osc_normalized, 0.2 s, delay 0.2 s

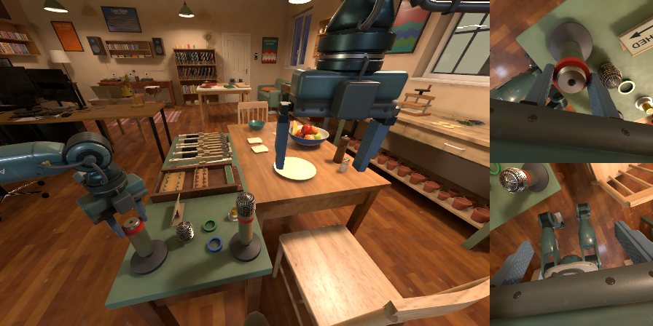R 338 -98 375, 0 0 -100, 0 -100 0, 110. L 371 306 155, 1 0 -100, 87 -50 1, 46. Base. Camera 118 5 505, 85 5 -53, 6 -100 0

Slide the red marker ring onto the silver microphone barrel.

[0.000, 0.000, 0.000, 0.000, 0.000, 0.000, -1.00, 0.001, 0.001, 0.003, 0.000, 0.000, 0.000, -0.07, 0.000, 0.000, 0.000]
